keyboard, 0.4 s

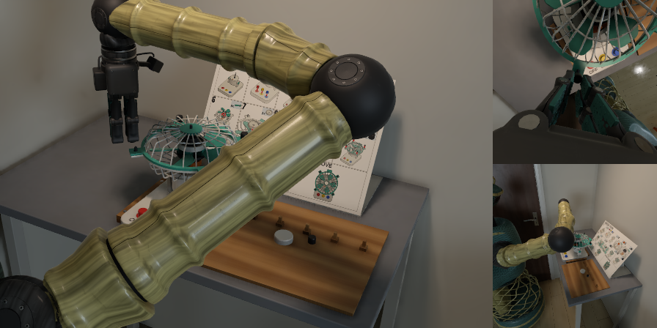R -220 527 1064, 0 100 0, 30 0 -95, 15. Camera 1543, 2 49 87, 100 -4 0

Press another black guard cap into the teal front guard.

> d4 f18 x8
